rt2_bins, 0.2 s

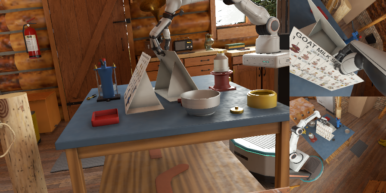R 834 -36 984, -23 -14 -96, 96 -16 -21, 0, tips 21 57 176, 34 75 178, 8 77 177, -14 59 82, -30 58 74. Base. Camera 1504 1339 1097, -34 -91 -23, -92 37 -11

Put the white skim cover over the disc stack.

0 113 130 135 128 128 128 255 128 128 128 128 128 128 128 128 128 127 128 127 128 129 127 128 128 128
